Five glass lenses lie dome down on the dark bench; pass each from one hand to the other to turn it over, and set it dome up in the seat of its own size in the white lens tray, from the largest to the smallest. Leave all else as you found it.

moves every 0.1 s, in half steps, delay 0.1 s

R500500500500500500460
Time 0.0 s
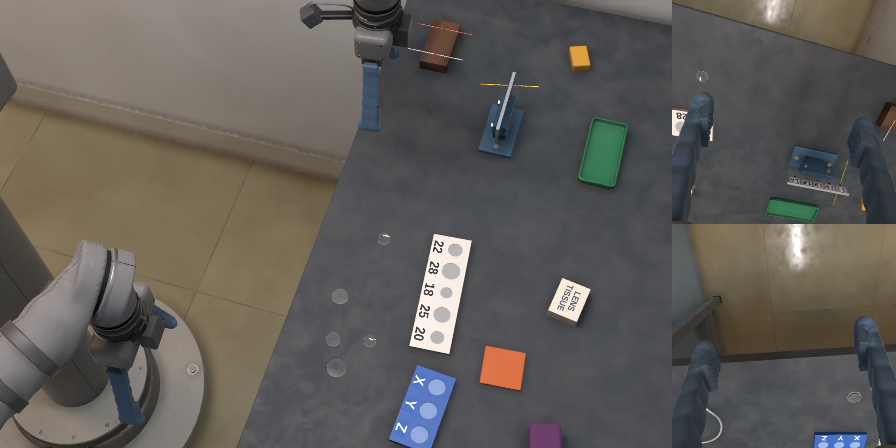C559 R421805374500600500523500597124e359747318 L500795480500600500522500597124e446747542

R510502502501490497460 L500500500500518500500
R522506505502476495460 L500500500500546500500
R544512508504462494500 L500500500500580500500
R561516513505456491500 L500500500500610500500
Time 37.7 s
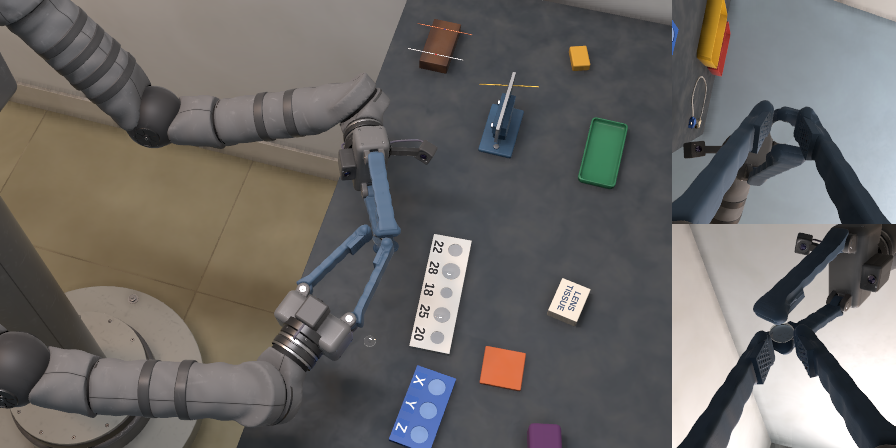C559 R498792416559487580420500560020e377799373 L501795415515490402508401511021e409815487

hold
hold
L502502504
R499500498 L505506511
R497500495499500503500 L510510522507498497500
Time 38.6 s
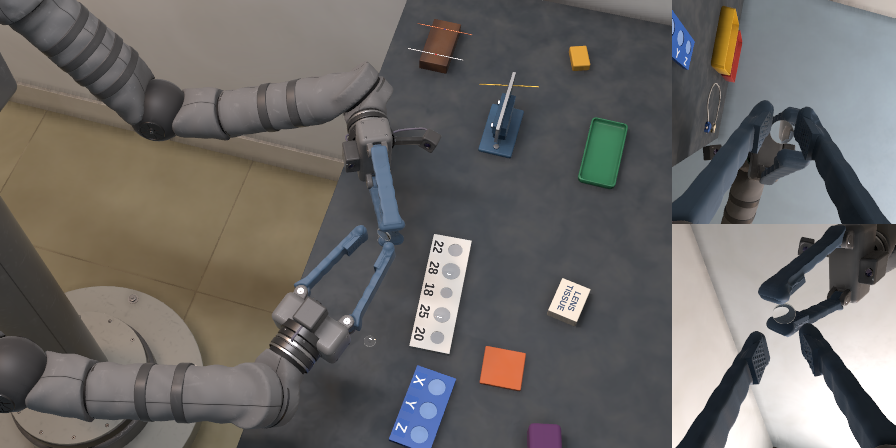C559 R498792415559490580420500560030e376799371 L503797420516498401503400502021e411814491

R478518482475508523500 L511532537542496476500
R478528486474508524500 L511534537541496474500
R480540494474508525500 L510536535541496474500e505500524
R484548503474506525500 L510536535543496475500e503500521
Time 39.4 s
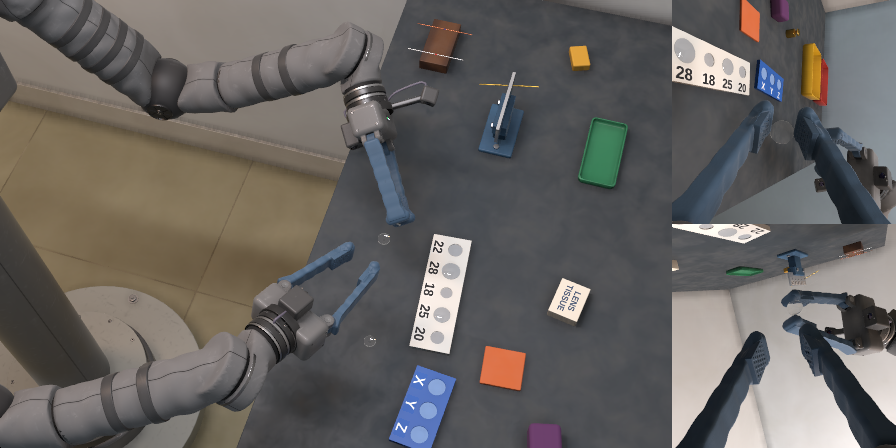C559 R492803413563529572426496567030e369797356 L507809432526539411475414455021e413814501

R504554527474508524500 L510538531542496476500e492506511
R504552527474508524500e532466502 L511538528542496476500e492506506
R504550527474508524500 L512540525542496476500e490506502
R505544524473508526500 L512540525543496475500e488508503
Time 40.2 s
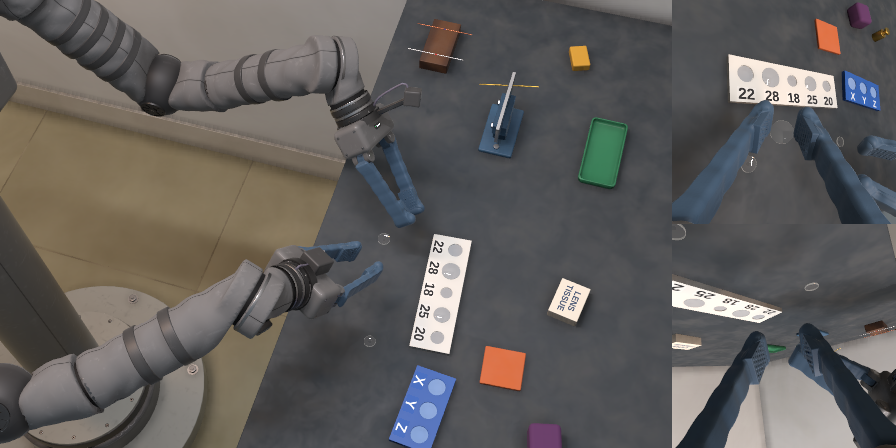C559 R493820422555566552433497575030e380787358 L511822441545566439458455421021e410816504

R504522509473508526500 L522542509543496473500e489506492
R503516505477506522500 L521538503541496474500e491506486
R501510502481504516500 L517528499542496476500e493504481
R500506500487502510500 L512514497534496479500
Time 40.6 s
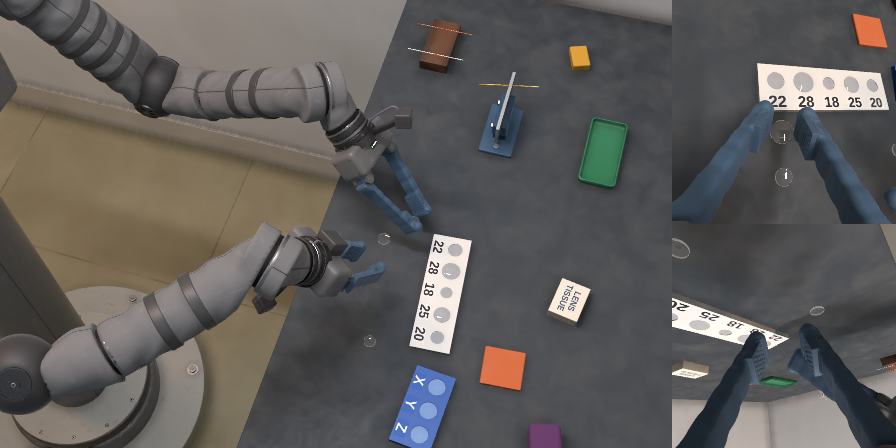C559 R494824423546580538437499578030e388779365 L514830443556571457456482412021e409817504

R500502500494502505500 L505506497
L502502499510498493500
hold
hold
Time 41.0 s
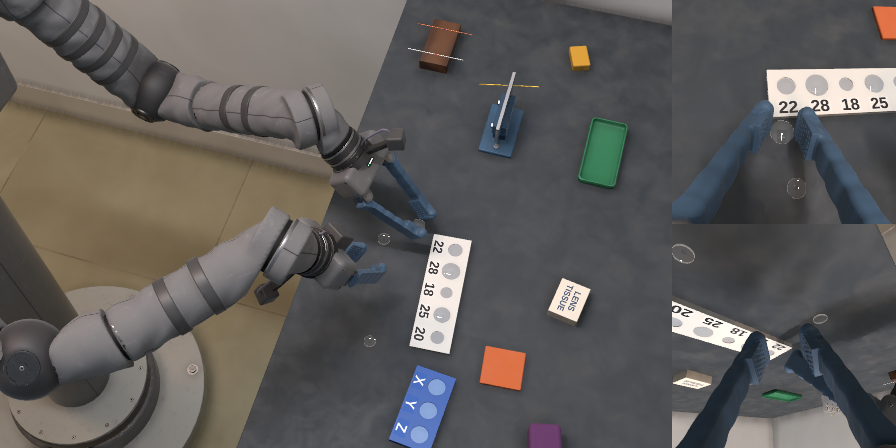C559 R494824423543584534438500579030e390776367 L516831442564571469457500410021e408818502

hold
L514502493
L533506485
L561514471
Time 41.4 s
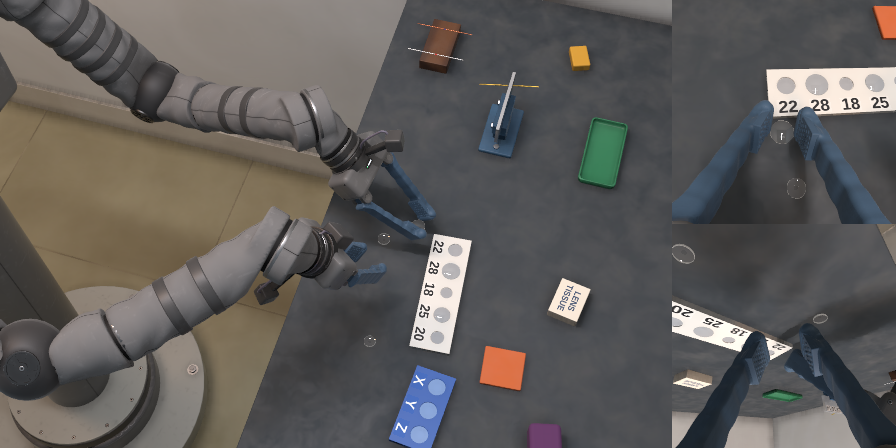C559 R494824423543584533438500579030e390776367 L516832442564570470457500410021e408818502

L578520463e557460466
L570524467e549462468
L551524476e533474476
L525518488
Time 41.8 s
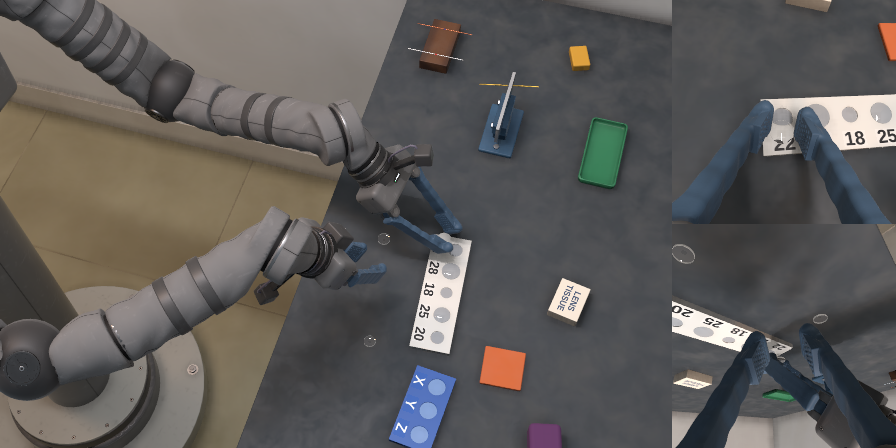C559 R494824423543584533438500579030e390776367 L527835437564571470457500410021e416812497

L511512495
L502506499
hold
hold
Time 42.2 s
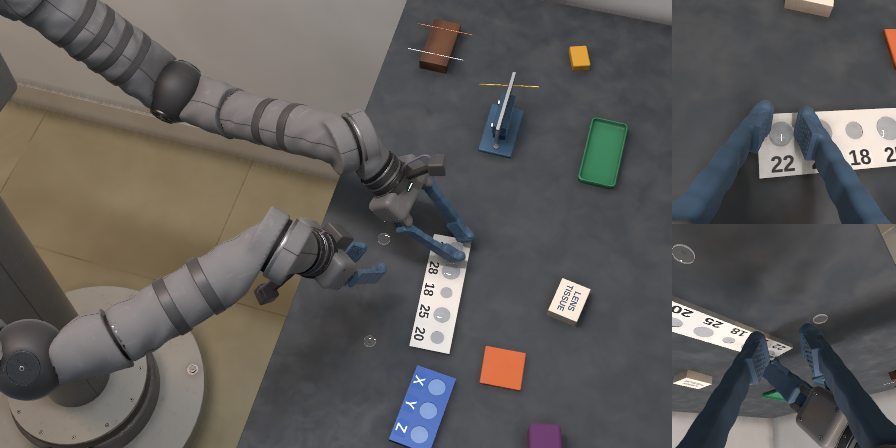C559 R494824423543584533438500579030e390776367 L530837435564570469457500410021e418810496

hold
L500500500500500500504
hold
hold
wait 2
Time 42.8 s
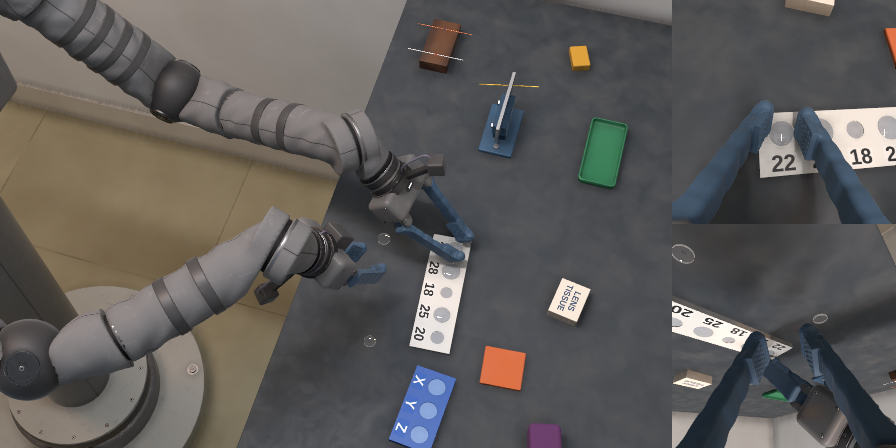C559 R494824423543584534438500579030e390776367 L530837435564570470457500410022e418810496

hold
hold
R501502506 L500488500
R501502511 L500472500498500501500
R502504523 L497442499493500503500
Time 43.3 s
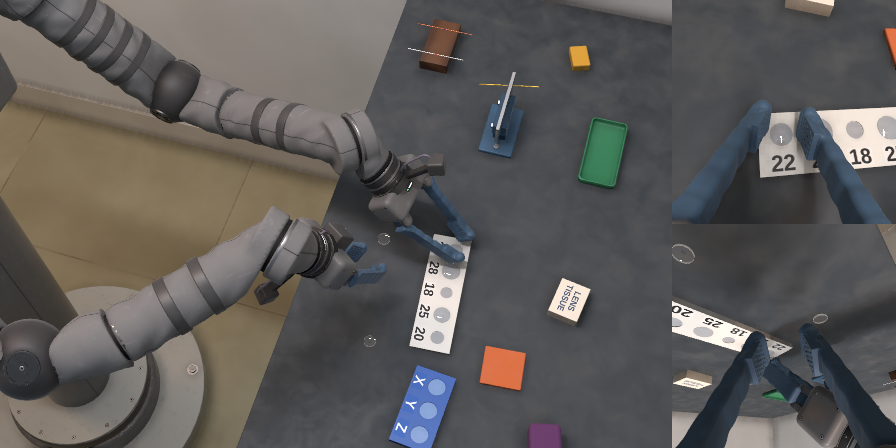C559 R494825423543584534438500579030e390776367 L530836435564570470457500410025e418810496

R503504534 L494416496488502508500
R505508548 L488392494480502514500e523478483
R509512556 L486376493475502516505e526474475
R511518561 L480370492471502518500e527470469
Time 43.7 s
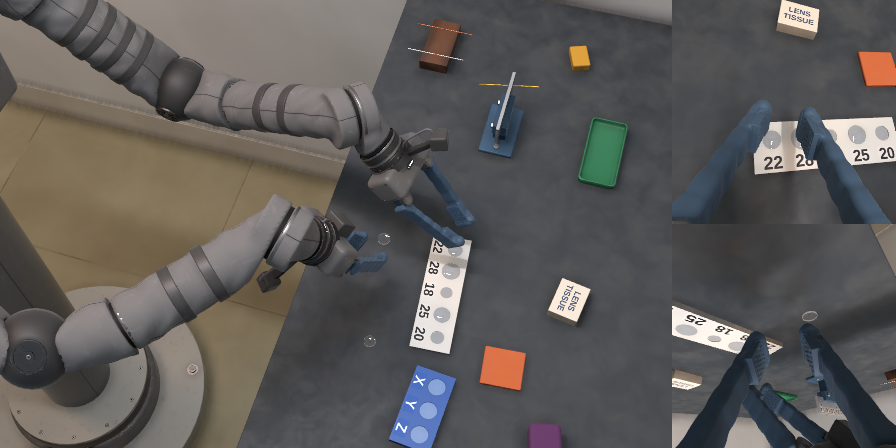C559 R495825430543584534438500579030e391776371 L529822435561571464456491410025e421808495

R513524560 L478370491471502518500e532466469
R515526550 L477376489471504518500e533462471
R514526538 L478386491471504518500e531462472
R511522523 L482412491475504516500
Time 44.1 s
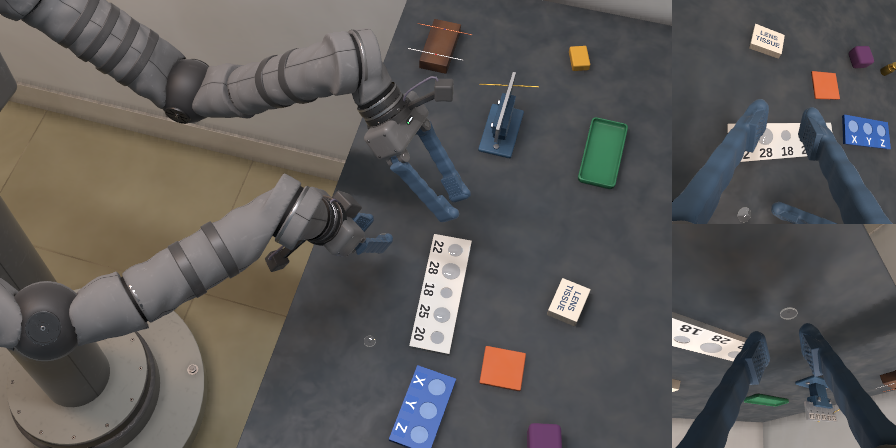C559 R497829439543584534438500579030e394776380 L526801433553569451457472414030e425803490

R509516514 L486438493479502512500
R505510506 L491468495486502509500
hold
R501500502
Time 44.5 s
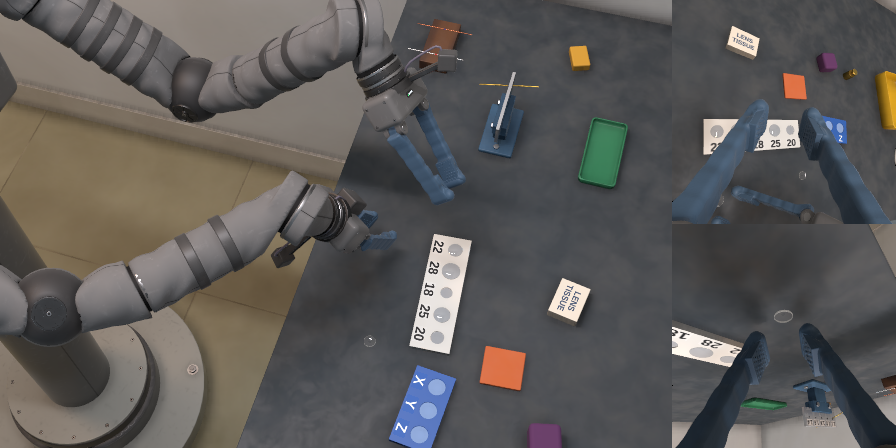C559 R499832441543584534438500579030e395776385 L523790432548566442458459419030e429799487

hold
hold
R511514510500500500494
R522526518
R524536522
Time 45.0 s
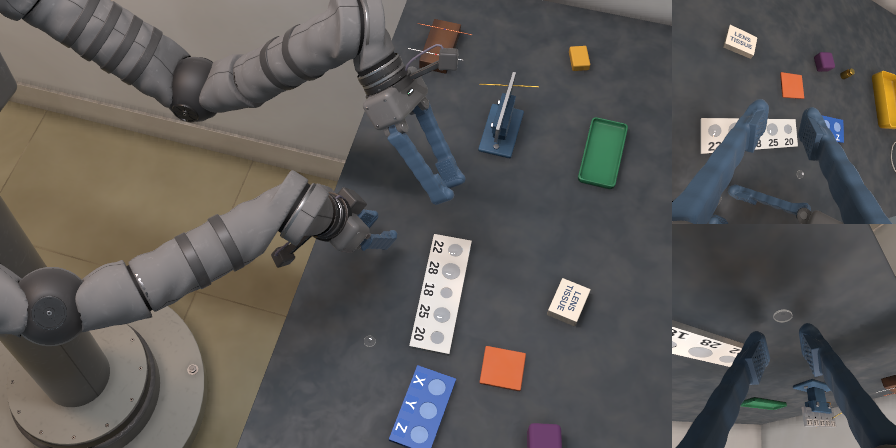C559 R499832442543584534438500579030e395776386 L523790432547566442458459419030e429798487

R517534516
R508530507
R504524505
R503518501
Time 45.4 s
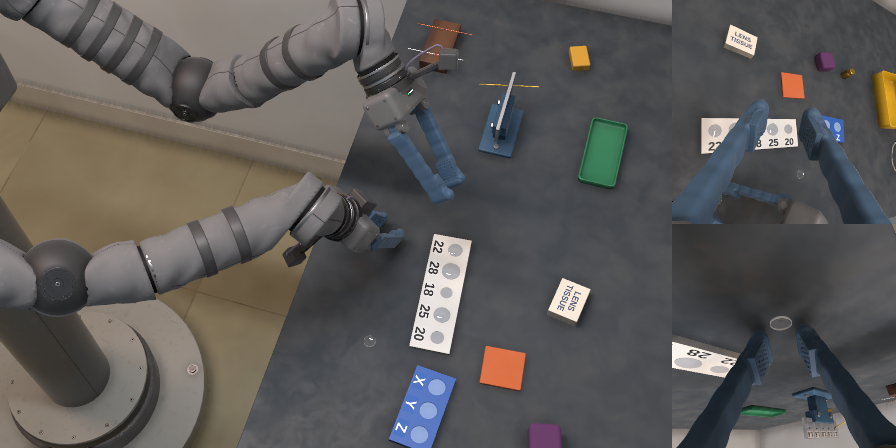C559 R502838445543584534438500579024e396774395 L523790432547566442458459419030e429798487

hold
hold
R500504500
R500504500500500500490
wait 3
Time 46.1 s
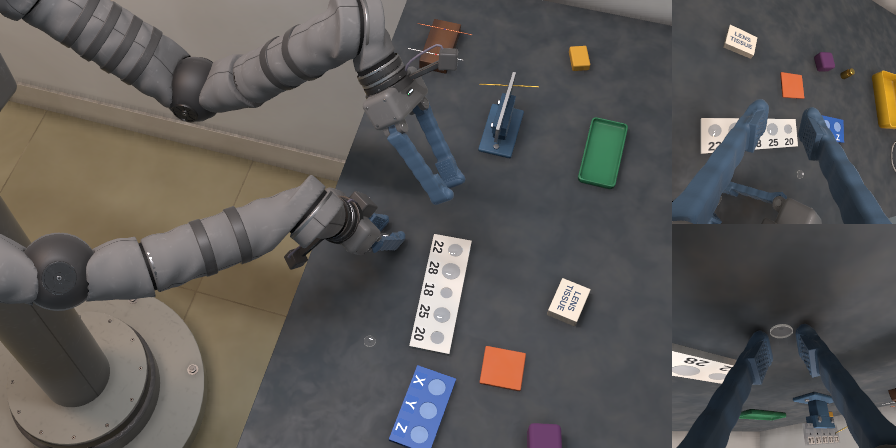C559 R502840445543584534438500579024e396774396 L523790432547566442458459419030e429799487

hold
hold
hold
hold
R501496497506498493500 L495502498486500509500
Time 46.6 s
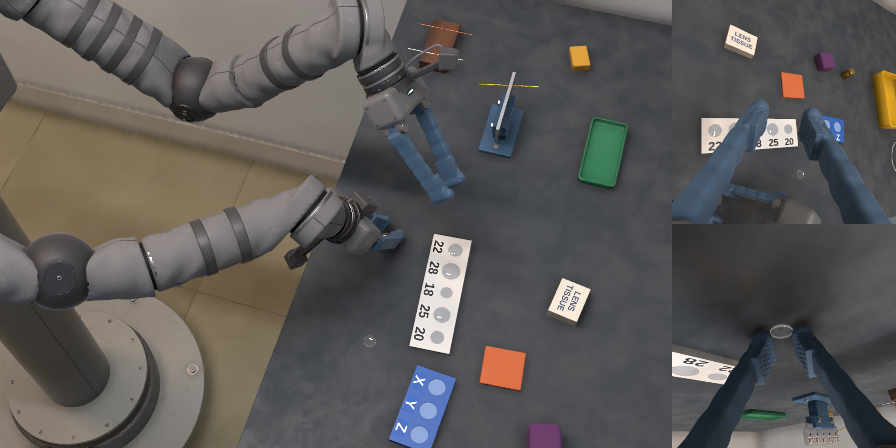C559 R502840445543584534438500579017e396774396 L523790432547566442458459419030e429799487

R499488498514496487500 L488506497473502517500
R497474495525494477500 L477510498462502522500
R497458493531492472500 L468512498458504524500e476524500
R495442485534492469500 L463512497458504524500
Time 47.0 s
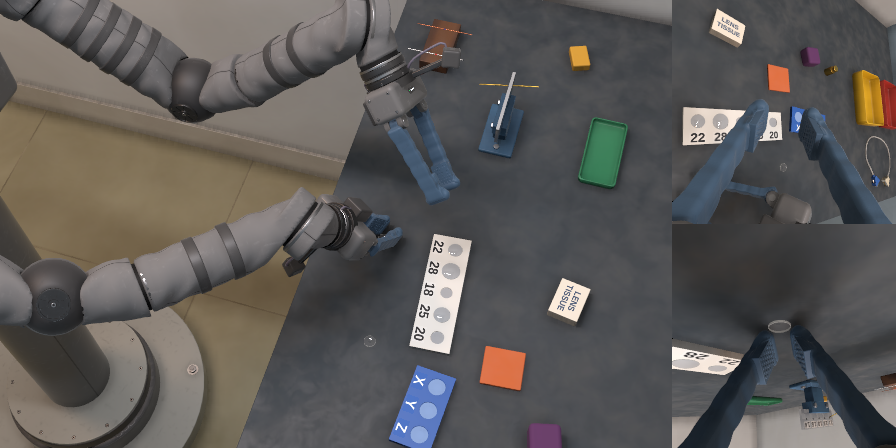C559 R502838445549577541437499577014e394778390 L521792432541561432462443427030e428800488

R494430478534492469500 L463514496458504524500
R495446480526494476500 L472510498470502516500
R497468488
hold
